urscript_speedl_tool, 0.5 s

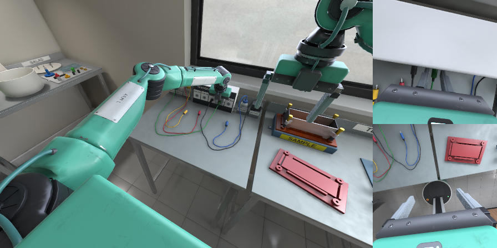R 246 222 287, 0 100 0, 88 0 -47, 110. L 199 498 716, 16 94 30, 89 -1 -46, 28. Camera 1429, 0 69 73, 100 0 0

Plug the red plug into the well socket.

speedl(in_tool([-0.001, 0.000, 0.000, 0.00, 0.00, 0.00]), a=5) # right
rq_move(0) # right
speedl(in_tool([-0.003, -0.002, -0.013, 0.00, 0.00, 0.00]), a=5) # left
rq_move(180) # left
